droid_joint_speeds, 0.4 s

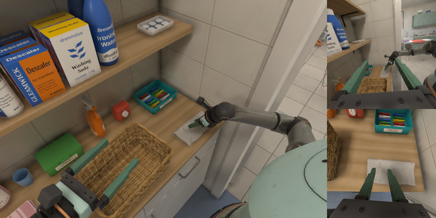R joints 15 63 -19 125 -136 78 43, 459 -334 979, 56 -4 -83, -5 -100 1, 34. L joints 45 43 -7 121 -67 65 -22, 388 96 1314, 19 -98 -7, -98 -18 -4, 80. Torso joints 414. Camera 141 200 1725, 48 -49 -73, -72 -69 -1

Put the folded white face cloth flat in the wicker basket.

[0.01, -0.06, -0.06, -0.04, -0.08, -0.01, 0.00, 0.57, 0.00, 0.00, 0.00, 0.00, 0.00, 0.00, 0.00, 0.00, 0.000]
